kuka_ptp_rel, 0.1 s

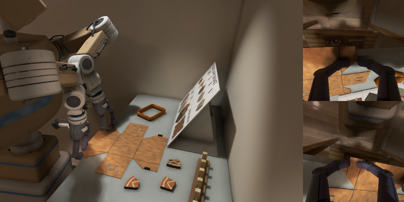R joints 112 12 -106 123 -66 7 107, 295 -99 -2, -1 8 -100, -5 100 8, 13, tips 0 -16 130, 0 14 130. L joints 120 -9 -114 114 -72 1 116, 354 86 4, 32 14 -94, 5 98 17, 15, tips 0 17 132, 0 -14 130. Torso joints 371. Base. Camera 576 -675 495, -6 91 -41, 99 9 6

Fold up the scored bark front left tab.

R: GRIP(16.1)
R: SET_index({index_x 0.0, index_y 0.6, index_z 1.0})
L: PTP_REL {A1 -0.04, A2 -1.33, A3 -0.11, A4 -1.28, A5 -0.67, A6 0.99, A7 -0.17}
L: GRIP(14.1)
